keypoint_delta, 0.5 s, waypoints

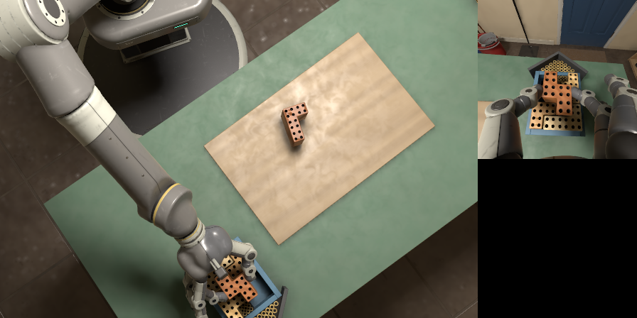R -23 1224 -94, 44 69 -58, -80 1 -60, 48, tips 0 -37 175, 30 95 176, 0 34 177, -30 95 177. Base. Camera 1355, -1 99 14, 100 1 0

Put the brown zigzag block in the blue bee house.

R499512500489500491512500509t500527492i500500500m500460485r500500500 B500500500
